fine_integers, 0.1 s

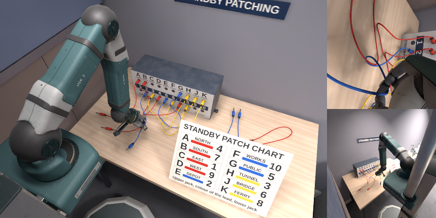R 446 -63 109, 17 -55 -82, 73 63 -27, 0, tips 17 38 106, 20 47 107, 7 45 63. Base. Camera -69 -433 963, 58 30 -76, 42 -91 -5
44593,-6262,10936,10197,24735,-6516,0,1740,3795,10588,2018,4734,10699,660,4510,6261,0,0,0

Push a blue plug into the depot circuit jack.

44103,-7880,8826,11445,23974,-6091,0,1885,4620,10213,2115,3941,10146,663,4512,6252,12,0,0
